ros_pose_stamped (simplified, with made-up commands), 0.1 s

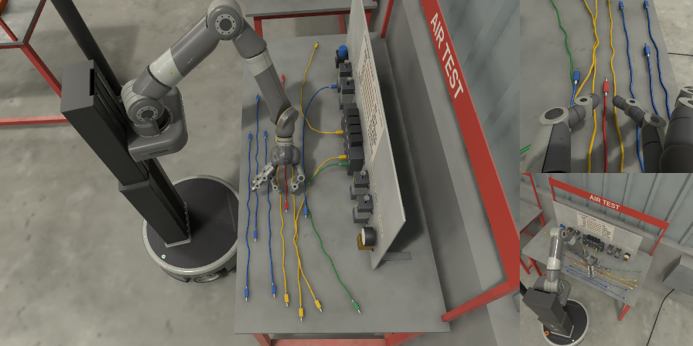R 475 -263 62, -16 -63 -76, -97 25 0, 21, tips 0 -24 176, 30 122 159, 0 21 178, -30 125 157. Base. Camera 342 -923 1368, 3 50 -87, 97 -21 -8
pose: {position: {x: 0.4754, y: -0.2628, z: 0.0620}, orientation: {x: 0.573, y: -0.742, z: 0.214, w: 0.274}}
gripper: {position: 0.0210}
thumb: {thumb_x: 0.0000, thumb_y: -0.0236, thumb_z: 0.1761}
index: {index_x: 0.0303, index_y: 0.1225, index_z: 0.1590}
middle: {middle_x: 0.0000, middle_y: 0.0207, middle_z: 0.1776}
ring: {ring_x: -0.0303, ring_y: 0.1249, ring_z: 0.1568}
base: {forward: 0.0000, left: 0.0000, turn_left: 0.000}

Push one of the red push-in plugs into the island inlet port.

pose: {position: {x: 0.4688, y: -0.2782, z: 0.0512}, orientation: {x: 0.573, y: -0.742, z: 0.214, w: 0.274}}
thumb: {thumb_x: 0.0000, thumb_y: -0.0235, thumb_z: 0.1762}
index: {index_x: 0.0303, index_y: 0.1260, index_z: 0.1556}
ring: {ring_x: -0.0303, ring_y: 0.1253, ring_z: 0.1563}
